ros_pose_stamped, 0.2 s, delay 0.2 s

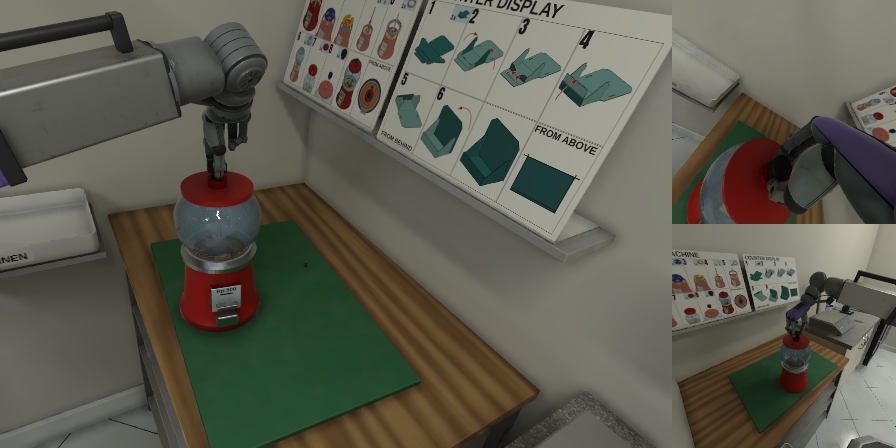R 703 -77 327, 0 0 -100, 62 78 0, 27, tips 15 24 122, 24 66 123, 6 66 123, -8 30 75, -17 31 67. Base. Camera 203 -587 646, 76 40 -51, 53 -84 12
pose: {position: {x: 0.7028, y: -0.0774, z: 0.3265}, orientation: {x: 0.330, y: 0.944, z: 0.000, w: 0.002}}
gripper: {position: 0.0268}
thumb: {thumb_x: 0.0149, thumb_y: 0.0241, thumb_z: 0.1217}
index: {index_x: 0.0238, index_y: 0.0662, index_z: 0.1227}
middle: {middle_x: 0.0058, middle_y: 0.0657, middle_z: 0.1227}
ring: {ring_x: -0.0082, ring_y: 0.0304, ring_z: 0.0750}
little: {little_x: -0.0170, little_y: 0.0310, little_z: 0.0666}
base: {forward: 0.0000, left: 0.0000, turn_left: 0.000}

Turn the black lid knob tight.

pose: {position: {x: 0.7030, y: -0.0775, z: 0.3263}, orientation: {x: 0.567, y: 0.824, z: -0.001, w: 0.000}}
gripper: {position: 0.0121}
thumb: {thumb_x: 0.0169, thumb_y: 0.0422, thumb_z: 0.1168}
index: {index_x: 0.0225, index_y: 0.0565, index_z: 0.1207}
middle: {middle_x: 0.0063, middle_y: 0.0560, middle_z: 0.1198}
ring: {ring_x: -0.0081, ring_y: 0.0287, ring_z: 0.0688}
little: {little_x: -0.0156, little_y: 0.0299, little_z: 0.0603}
base: {forward: -0.0001, left: -0.0001, turn_left: 0.000}
